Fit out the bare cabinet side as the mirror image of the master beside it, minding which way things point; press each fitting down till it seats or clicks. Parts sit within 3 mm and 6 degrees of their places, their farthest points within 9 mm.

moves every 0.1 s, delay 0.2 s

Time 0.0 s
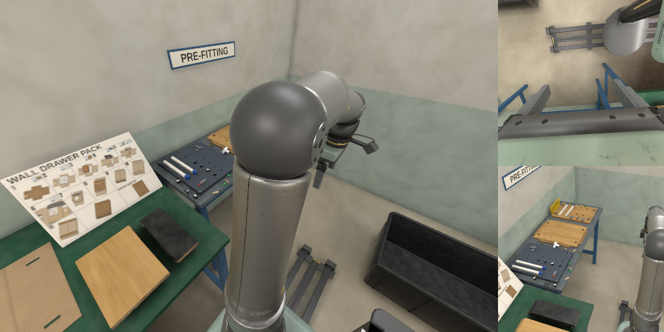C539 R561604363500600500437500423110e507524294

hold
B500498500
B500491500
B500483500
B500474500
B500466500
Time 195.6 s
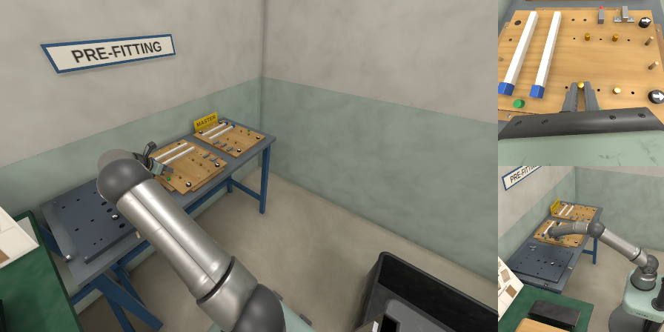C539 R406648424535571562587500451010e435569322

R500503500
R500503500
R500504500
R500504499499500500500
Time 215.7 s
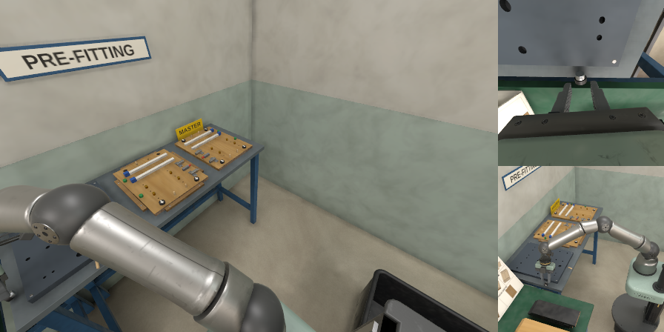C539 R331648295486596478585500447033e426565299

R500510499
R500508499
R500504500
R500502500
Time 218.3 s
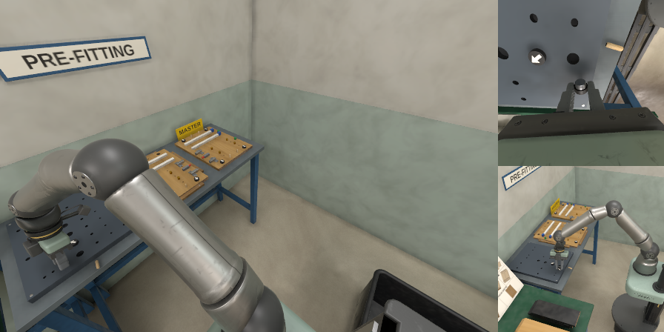C539 R359647313487596477588501452022e445549308

R500505500499500500500
R500506500
R500504500
R500503500
R500502500500500500510
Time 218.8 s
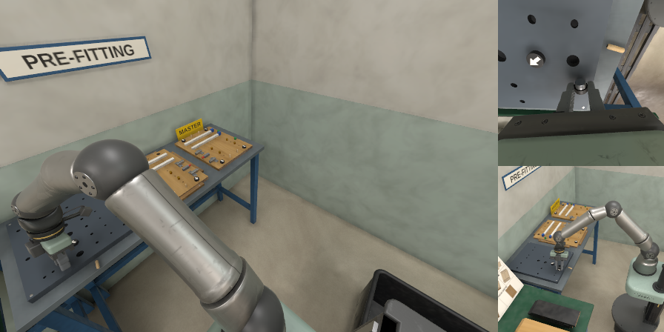C539 R359648313487596476588500452022e444549309

R500501500500500500508
hold
hold
hold
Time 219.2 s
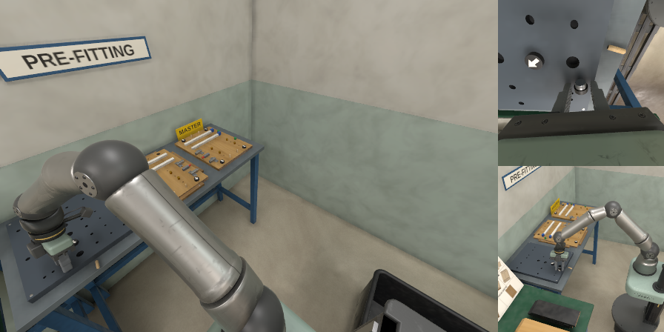C539 R359649313487596476588500452031e444550309

hold
R500490500
R500482500502500499500
R499483499511500494500
R499490498521500488503
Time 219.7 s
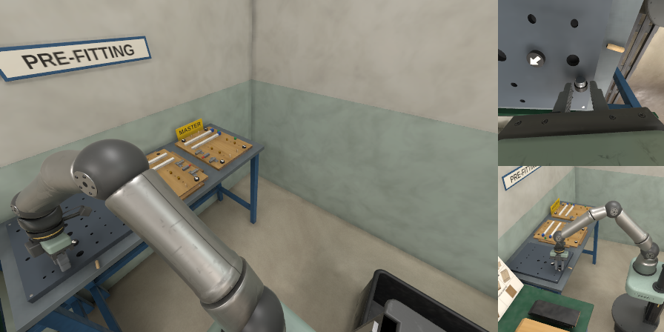C539 R359646313487596477588500452030e445549309

R498493496528500484500
R498494497531500483500
R498496497532500483500
R498497498533500483500
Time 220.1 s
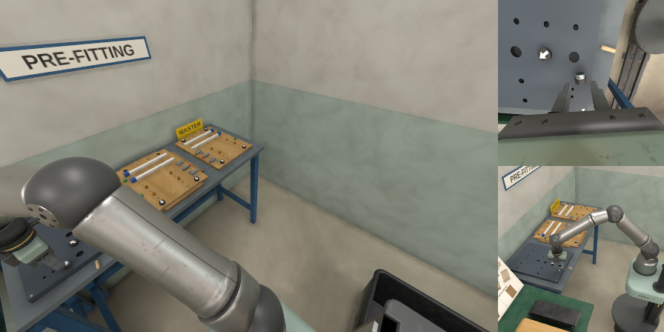C539 R358642312509599514588499452033e436550291

R498498498533500482500
R498498497532500482500
R498499497530499484500
R498501497525499487500
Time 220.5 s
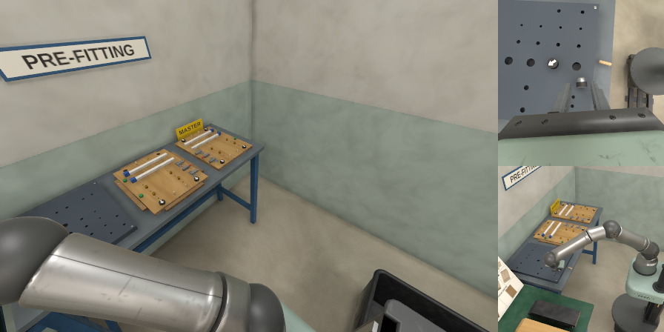C539 R358640311532576557587499451033e423564274

R499503498516500492500
R500503499507500496500
R501502500
R500501500501500500500
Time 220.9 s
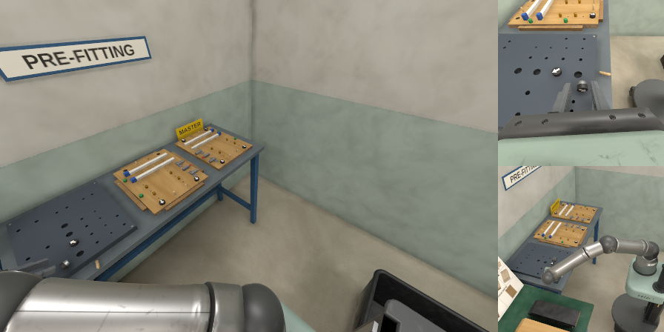C539 R357641310540555573588500452033e417575266

hold
hold
R500498500494500503500
R500497499488500506500
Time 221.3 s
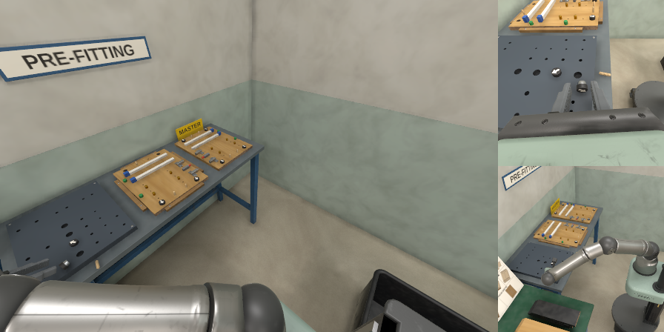C539 R357641310540554574588500452033e417575266

R500498500482501510500
R499503499478501512500
R500503500482500510500
R500503499490500506500
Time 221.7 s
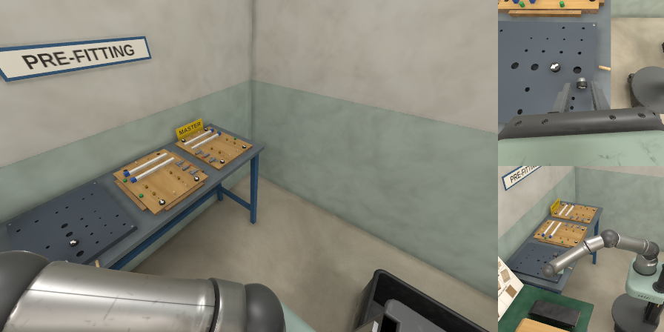C539 R357641310534572561587500451033e421568270

R500502499495500502500
hold
hold
hold
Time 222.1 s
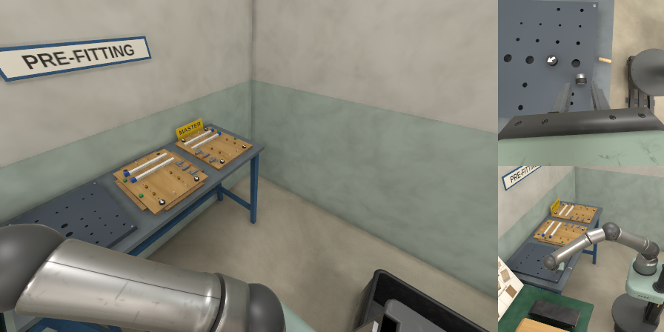C539 R357642310528582550587500451033e425561276

R501506501
R502512503
R502514504
R502513504500499500500
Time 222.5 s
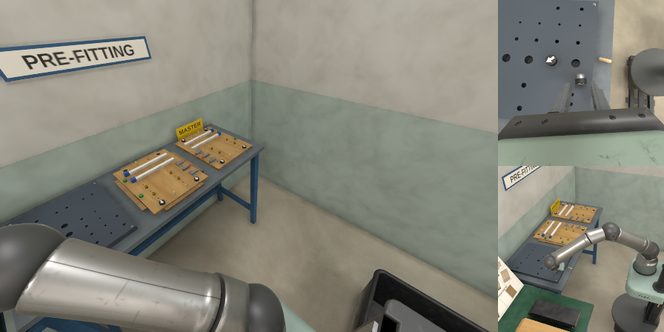C539 R357643310528582550587500451033e425561277

R501511503
R501508502
R501505501
R501503501
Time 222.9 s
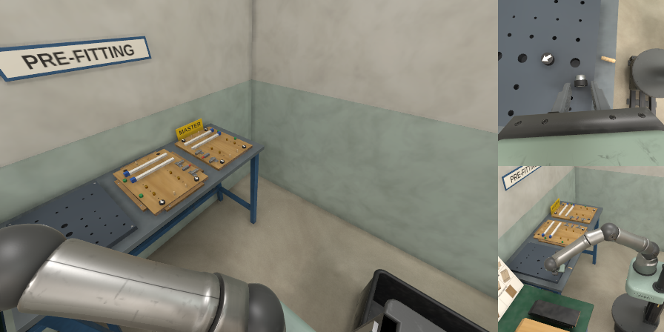C539 R358649312528582550588500452033e424563277

hold
hold
R500500500500500500467
hold
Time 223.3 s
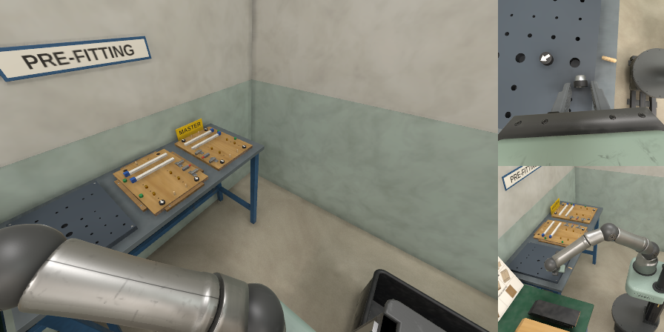C539 R358650312528582550588500452033e424563277

hold
hold
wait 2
R499495502501501501500
R499489508502504503500
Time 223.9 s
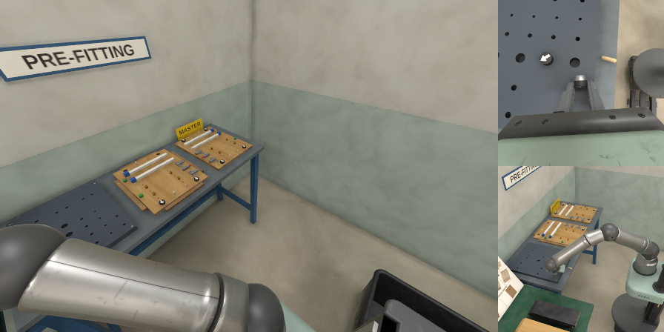C539 R358650312528582550588500452022e424563278

R498486523506511509500
R496486538510517515500
R495488545512520519500
R494491547513521520500
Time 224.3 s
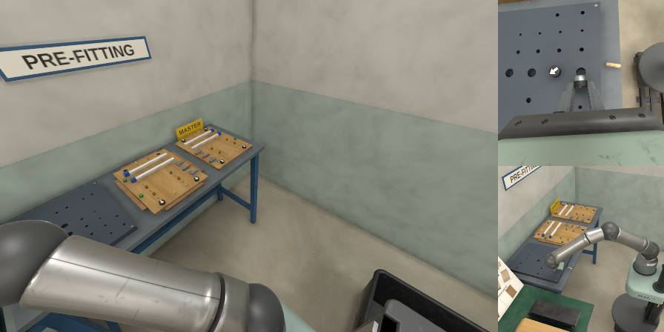C539 R357644322525581553578515440022e425561279

R494493547512521521500e498503503
R495494547511520521500
R495495547511520522500
R495496547510520522500
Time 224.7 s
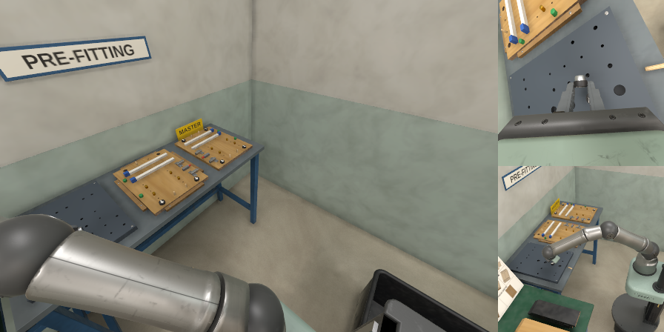C539 R355641342518578561546548425022e424562281

R495497546510520523500
R495496547509519524500
R494497548509518524500
R495497547508518524500
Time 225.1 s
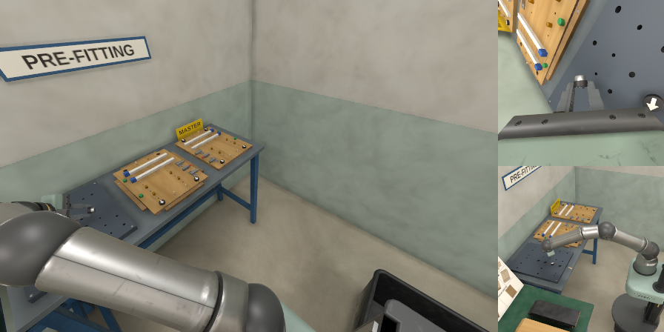C539 R353640360513574567508566425022e423565285

R495499546507518525500
R494499547507518525500
R494499547507518525500
R495500547506517526500
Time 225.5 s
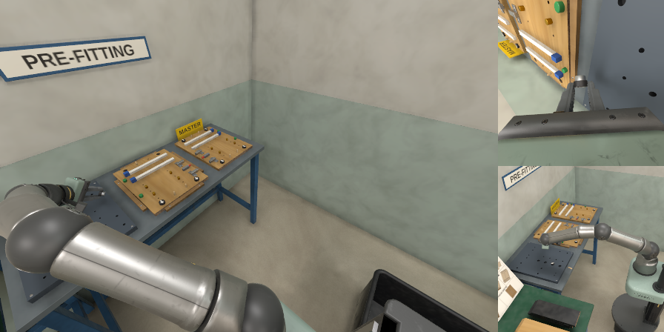C539 R350639384505568573457567440022e420573293

R495500547506516527500
R495501547505516527500
R494503546504515527500
R495503547504514528500
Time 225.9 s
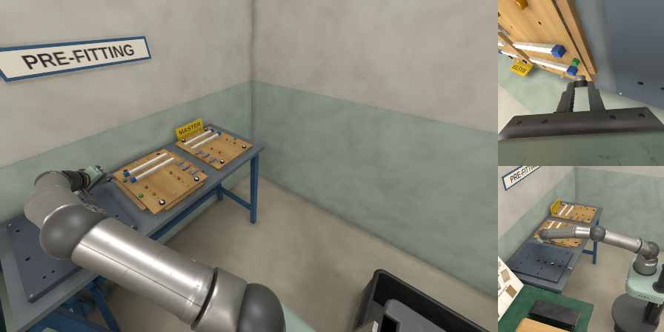C539 R348639402499563578424550459022e418580300

R495506547504514528500
R495509544503513526500
R496513532502509519500
R498514519501505512500
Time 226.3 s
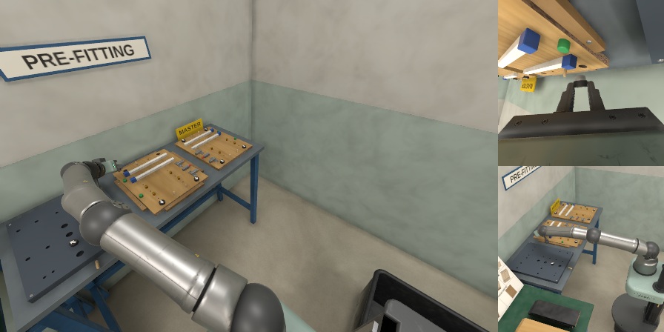C539 R346641423492556582403515481022e418593314

R498510508501502506500
R500506503
hold
hold
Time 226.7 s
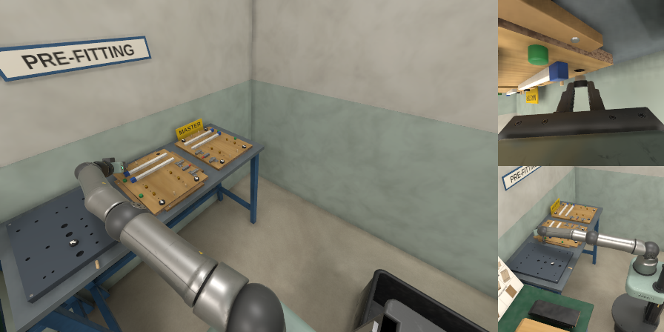C539 R346646430489554584401500488022e421606323

hold
R500502500502500499500
R500504500503500499500
R500505499
R501503500501500500500
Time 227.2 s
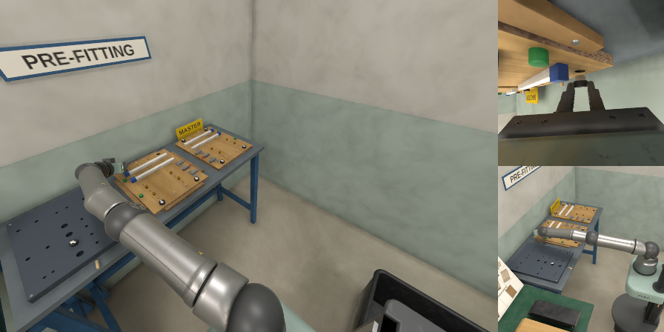C539 R346647430490552585401501487022e420606322

R501502500
R500503500
R500505500
R500507500499500499500
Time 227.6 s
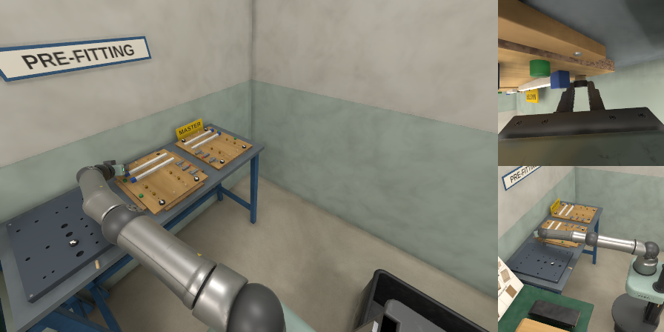C539 R346648430490551585401501487022e419606321

hold
hold
R500503500
R500499500499500501500
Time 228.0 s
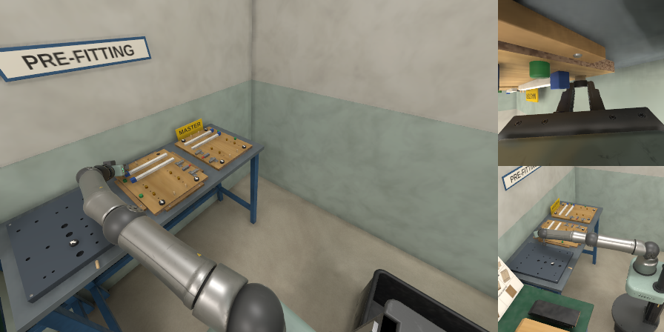C539 R345648430490550586401502487022e419607321

R500497500
R500495500
hold
hold
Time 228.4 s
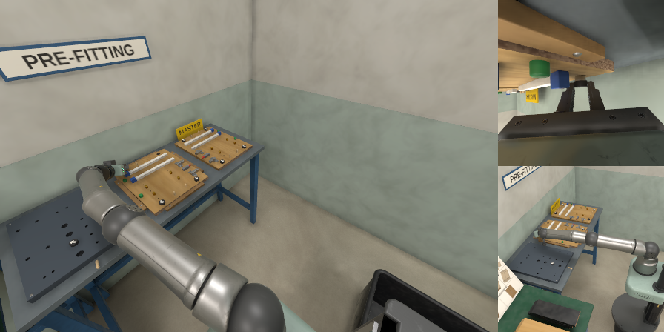C539 R346647430490551585401501487022e419606321

hold
R500501500501501501500
R500502500502502501500
R499503500
R499503500
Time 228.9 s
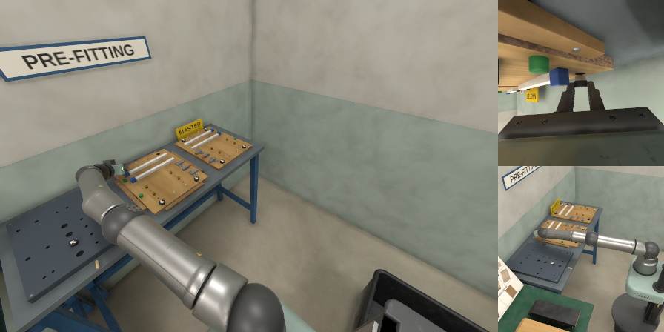C539 R346647430490550586401500489022e419607321

R501505500
R501506500499500500500
R500505500
hold
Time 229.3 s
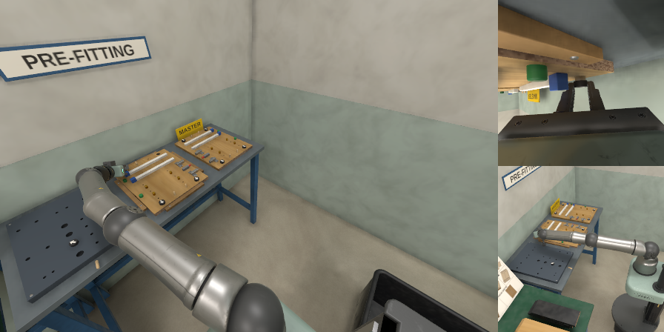C539 R345648430491549587401500489022e419608321

hold
R500506500
R500508500
R500509501
R500509501500501500500
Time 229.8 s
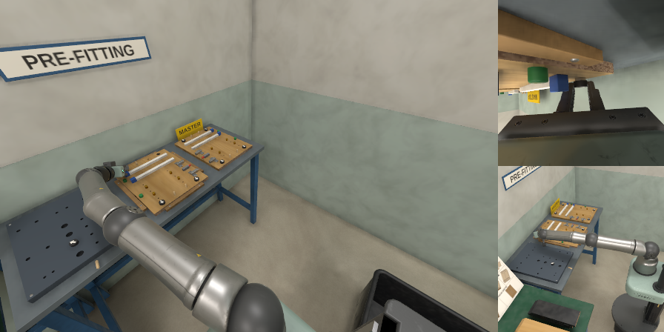C539 R345649430490550586401500489022e419608321

R500509501
hold
hold
R500505501
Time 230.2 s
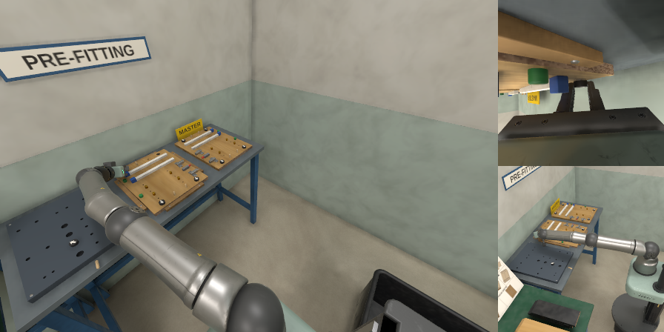C539 R345649430491551585401500489022e419609322

R500502501502501501500
R500500501
R500500501502501501510
R500500501502500501508
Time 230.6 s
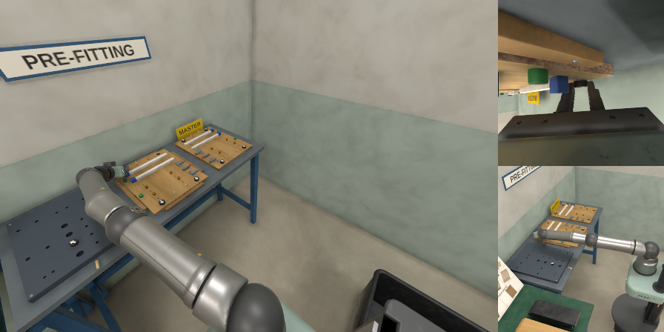C539 R345649430491551585401501489022e420609322

hold
hold
hold
hold
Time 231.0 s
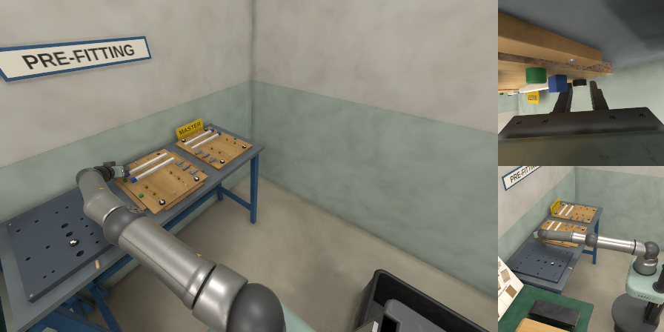C539 R345649430490550586401499489029e419608321

R501497501
R501493501501500500470
R500490501499497499500
R499492500496493499500
R499492501495489499500
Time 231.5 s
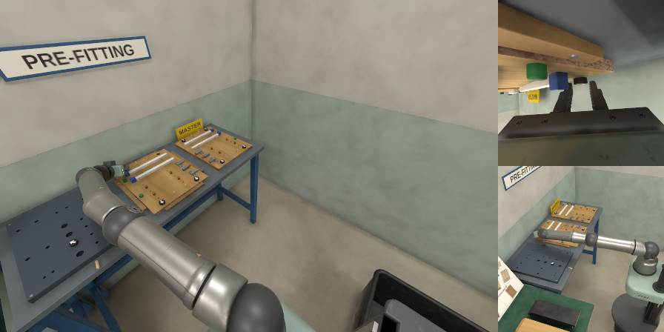C539 R346647430490550586401500489022e419607321

R499495500495488499500
R499499500496492500500
R500499499499497500500
R500501499
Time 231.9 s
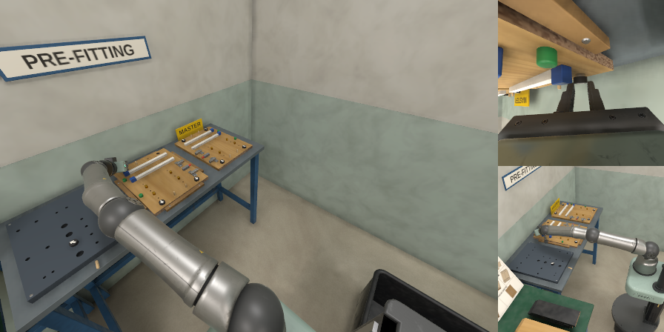C539 R345646430480556580403500475022e421598321

R500501499
R500504499500500500500
R501508499499500499500
R501513499498500499500
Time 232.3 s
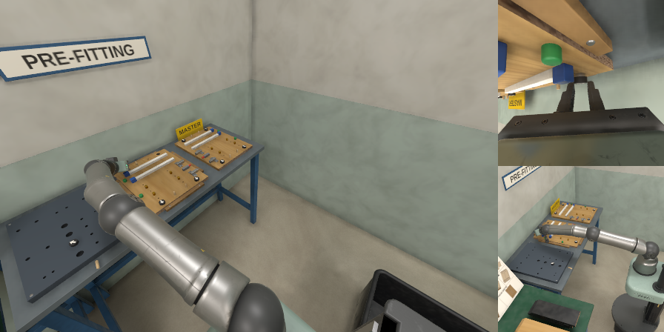C539 R345647430478557579404500473022e422597322

R501518499497500498500
R501522499
R502523498496500498500
hold
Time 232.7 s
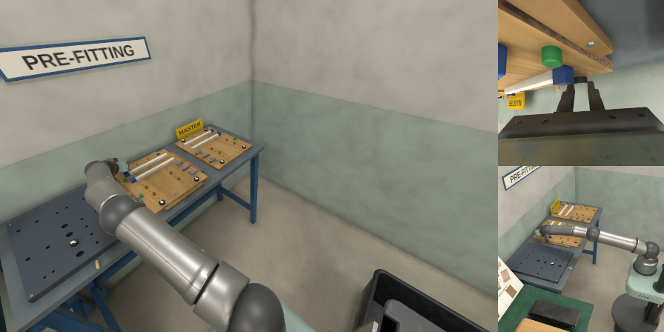C539 R345649431478558579404501472022e421598323

R502522499
hold
hold
R502512499
R502503499
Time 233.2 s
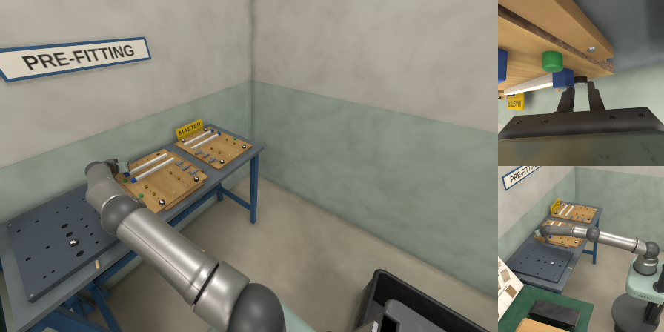C539 R345649431478558579404501472022e421599323

R502499499
R502496499
R501492499501500500500
R501488500503500501516
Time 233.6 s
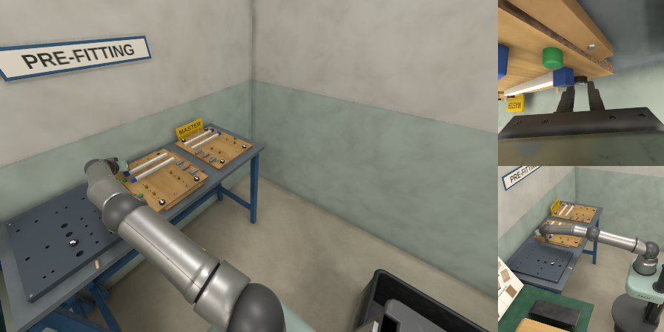C539 R345648430478561577404501472022e423598323

R500489500503500501500
R500496500
hold
hold
